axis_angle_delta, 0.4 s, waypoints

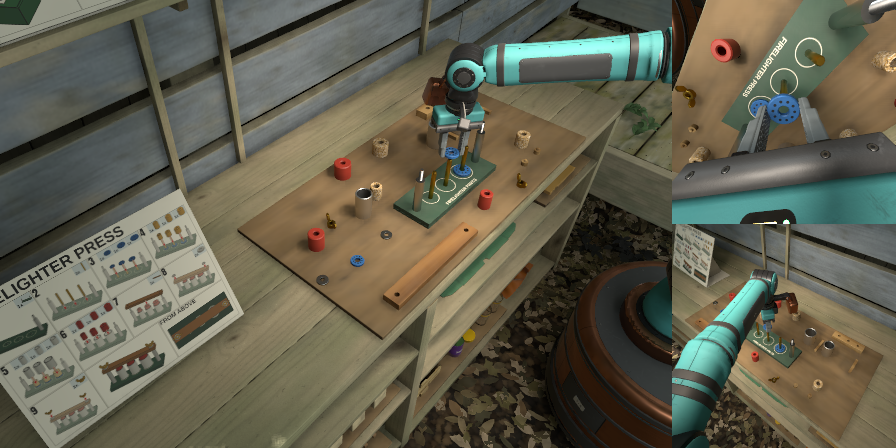R 733 114 141, 0 0 -100, 81 58 0, 38. Camera 513 1213 960, 31 -64 -70, -90 -44 0

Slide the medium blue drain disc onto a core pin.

position: 0.0 0.1 -4.7; gripper: 2.8
